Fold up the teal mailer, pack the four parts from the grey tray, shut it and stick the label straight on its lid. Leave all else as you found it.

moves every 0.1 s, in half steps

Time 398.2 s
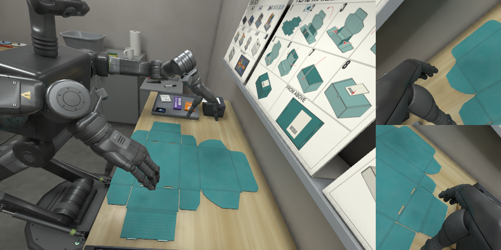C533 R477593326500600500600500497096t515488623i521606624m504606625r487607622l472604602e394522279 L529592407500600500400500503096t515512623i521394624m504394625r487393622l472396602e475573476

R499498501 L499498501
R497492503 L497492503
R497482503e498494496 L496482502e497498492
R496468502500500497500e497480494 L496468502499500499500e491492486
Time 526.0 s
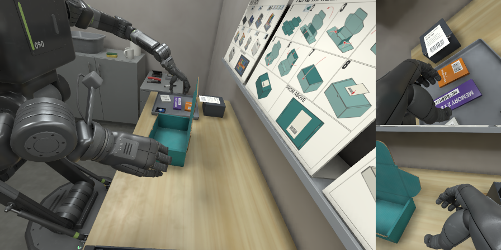C533 R486580332507579561599500489065t515507624i521587625m504587625r487587622l473589609e389555269 L502602484500600500400500493057t515489624i521417626m504417625r488416622l473414609e414537528

hold
R500498500500500500500
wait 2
L500532508499502501500
L499566516499504501500
L498578514
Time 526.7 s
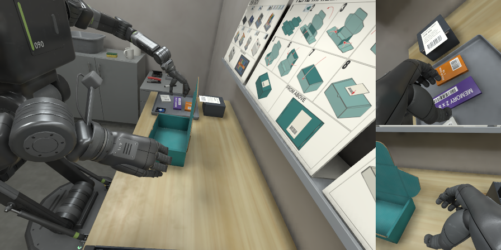C533 R486580332507579561599500489065t515507624i521587625m504587625r487587622l473589609e389555269 L502608486499600500400499495057t515489624i521417626m504417625r488416622l473414609e414538527

L499562507
L500540500
R500500500 L499526499
L500516500
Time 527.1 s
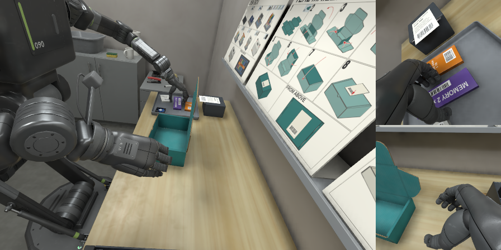C533 R486580332507579561599500489065t515507624i521587625m504587625r487587622l473589609e389555269 L502617486500600500400500495057t515489624i521417626m504417625r488416622l473414609e415542526

L500512500
L500508500
hold
Li500499500
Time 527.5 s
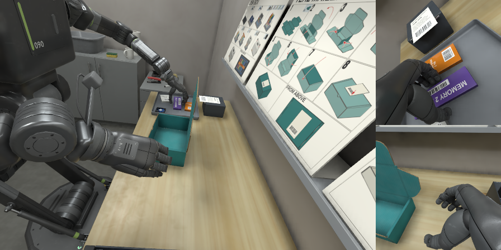C533 R486580332507579561599500489065t515507624i521587625m504587625r487587622l473589609e389555269 L502619486500600500400500495057t515489624i521418625m504417625r488416622l473414609e415543526

Lt500497500i500502500m500502500r500503500l500504500
Lt500492500i500508500m500508500r500508500l500509500
Lt500488500i500512500m500512500r500512500l500513500
Lt500488500i500512500m500512500r500511500l500506500
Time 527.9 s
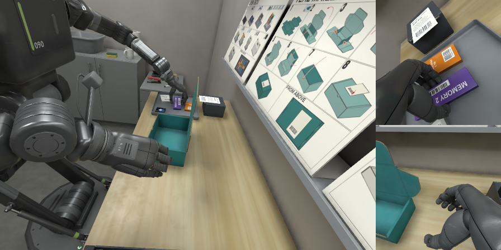C533 R486580332507579561599500489065t515507624i521587625m504587625r487587622l473589609e389555269 L502619486500600500400500495043t515483625i521425626m504425625r488425622l473425609e415543526

Lt500498500i500501500m500501500r500505500l500503500
Lt500492498i500501499r500501500
Lt501486497i500503499m500500499r500502499l500501500
Li500505499m500502499
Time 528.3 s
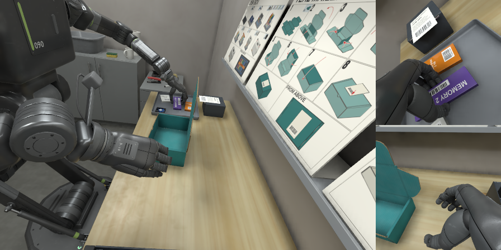C533 R486580332507579561599500489065t515507624i521587625m504587625r487587622l473589609e389555269 L502619486500600500400500495041t516481624i521425625m504425625r488426622l473426609e415543526

Lt500486498i500508499m500505499l500502500
Lr500502500l500503500
hold
hold
L499488501501502501500
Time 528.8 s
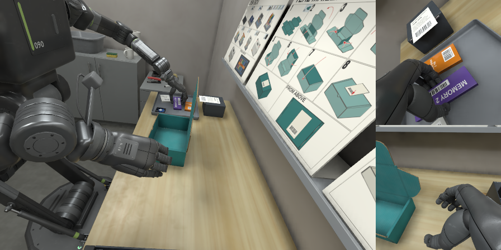C533 R486580332507579561599500489065t515507624i521587625m504587625r487587622l473589609e389555269 L502619486500600500400500495040t516481624i521425625m504426625r487426622l473429609e415543526

L499470501
L499434501
L498410496
L495416473500504500500
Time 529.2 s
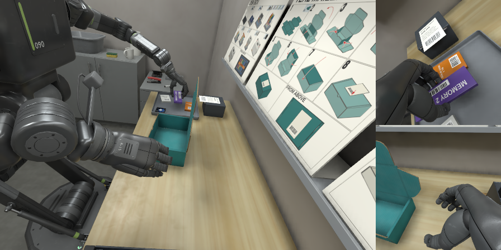C533 R486580332507579561599500489065t515507624i521587625m504587625r487587622l473589609e389555269 L501606486500600500400500496040t516481624i521426625m504426625r487426622l473429609e413539528

L491442445500506500500
L488462430499508501500e524494492
L490466425500508500500e526500489
L490464428500508500500e528502487
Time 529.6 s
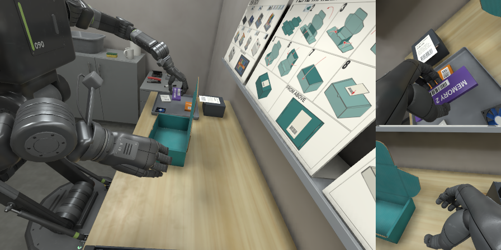C533 R486580332507579561599500489065t515507624i521587625m504587625r487587622l473589609e389555269 L499598473500600500400500502040t516481624i521426625m504426625r487426622l473429609e416537527

L487468426500508500500
L490478423t499486497r500503499
L490490410500504500500
L492496406
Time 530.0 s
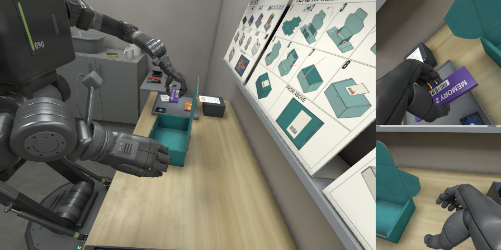C533 R486580332507579561599500489065t515507624i521587625m504587625r487587622l473589609e389555269 L497594456500600500400500505040t515481624i521426625m504426625r487426622l473429609e423540522

L492498403499502501500
L490498404499502501500
L490498404500504500500e558524442
R499498501 L490496407e557520441
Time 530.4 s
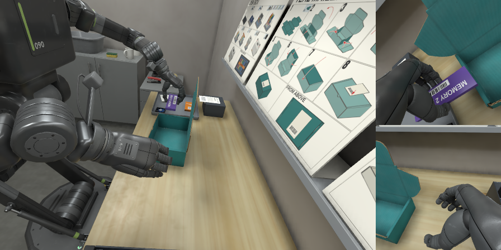C533 R486581332507579561599500489065t515507624i521587625m504587625r487587622l473589609e389555269 L495594440499600500400499506040t515481624i521426625m504426625r487426622l473429609e434547512

L492496408e555520437
L497500408500502500500
L503502408
L507502406
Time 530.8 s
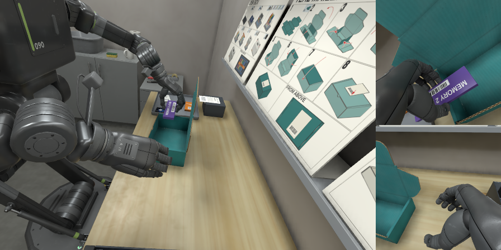C533 R486580332507579561599500489065t515507624i521587625m504587625r487587622l473589609e389555269 L495595419500600500400499508040t515481624i521426625m504426625r487426622l473429609e445551498

L507502406
L507502406e540510415
L506504411500502500500t498486498r501502500e535506418
L507518422e524512427
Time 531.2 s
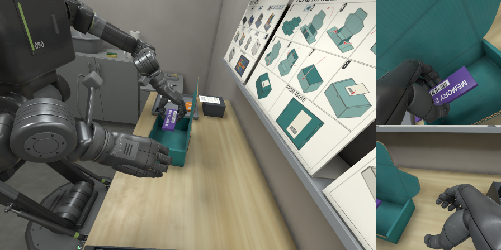C533 R486580332507579561599500489065t515507624i521587625m504587625r487587622l473589609e389555269 L497595402499600501400499508040t515481624i521426625m504426625r487426622l473429609e453554481

L506538437e510522439
L504560463e497528462
L504572487499500499500e488530484
L501580501e481534494
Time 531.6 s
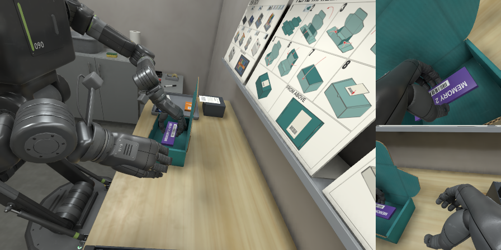C533 R486581332507579561599500489065t515507624i521587625m504587625r487587622l473589609e390555269 L498608393499600501400499509040t514481624i521426625m504426625r488426622l473429609e453559473

L500578503e480532495
L499554501e486522495
L499528501t501486497i500506499r500503499
L499512501
